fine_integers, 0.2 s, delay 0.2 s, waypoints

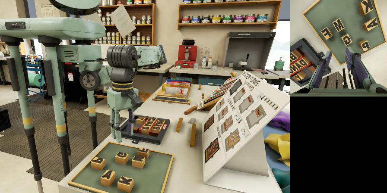R 558 -335 79, -1 1 -100, -53 -85 0, 41. Base. Camera 787 -818 365, -29 91 -29, 95 31 2
55831,-33517,7888,-30155,8674,156,4139,0,0,0

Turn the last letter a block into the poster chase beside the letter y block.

57023,-44650,7569,-31408,1354,-53,4139,-34,23,4
